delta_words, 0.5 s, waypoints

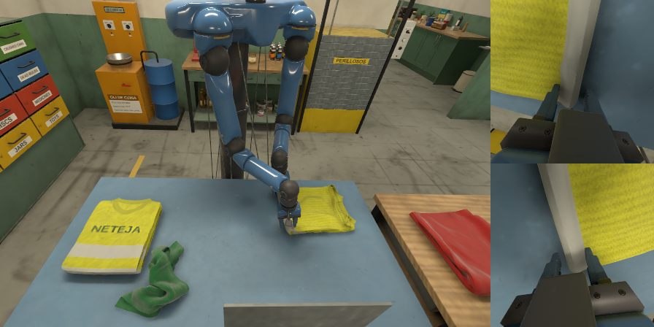R 229 858 605, 14 99 0, 99 -14 4, 48. L 215 865 805, 14 99 0, -99 14 -4, 48. Base. Camera 1690, 3 65 76, 100 -5 0

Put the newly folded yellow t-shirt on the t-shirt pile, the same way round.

R down 10 tipaway 0 L down 4 near 1 B500500500
